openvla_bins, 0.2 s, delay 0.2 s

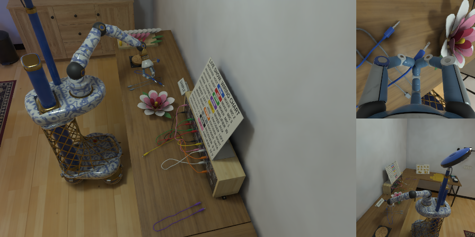R -205 -313 2085, 28 91 32, -46 42 -78, 2, tips 0 -11 132, 7 4 129, -6 5 133. Base. Camera 1430, 5 -67 -74

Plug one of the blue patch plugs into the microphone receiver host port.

128 127 127 128 128 128 0 128 128 128 128 128 128 128 128 128 128 128 128
